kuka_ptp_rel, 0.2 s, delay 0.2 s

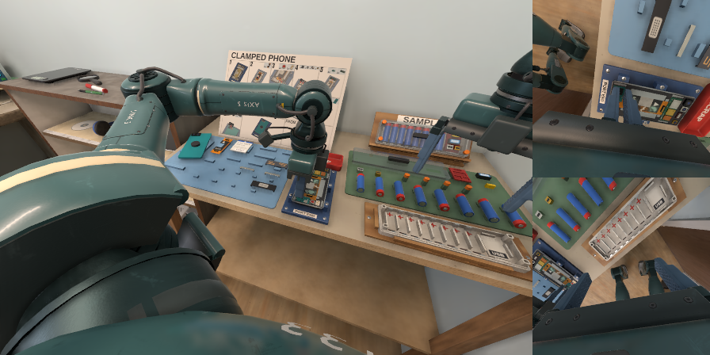R joints 111 3 -91 68 -71 98 -114, 479 38 175, 0 0 -100, 0 -100 0, 110. L joints 100 66 -95 120 -85 91 -8, 384 273 51, 0 0 -100, 88 47 0, 9. Torso joints 252. Base. Head 48 40. Camera 86 63 389, 51 57 -64, 74 -67 0

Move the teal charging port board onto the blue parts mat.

R: PTP_REL {A1 -0.02, A2 -0.05, A3 -0.01, A4 -0.11, A5 0.00, A6 0.01, A7 -0.06}
L: PTP_REL {A1 -0.25, A2 -0.11, A3 -0.12, A4 -0.11, A5 -0.23, A6 -0.25, A7 -0.01}
L: GRIP(9.3)
